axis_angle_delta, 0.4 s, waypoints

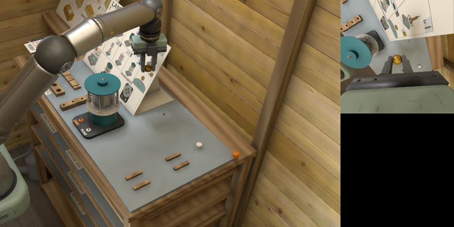R 631 8 244, 1 0 -100, 94 -34 1, 26. Camera -62 -975 1100, 48 58 -66, 81 -58 8

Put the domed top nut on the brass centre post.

position: -7.9 3.2 0.0; rotation: 0.00 0.01 1.00 27.0; gripper: 1.9
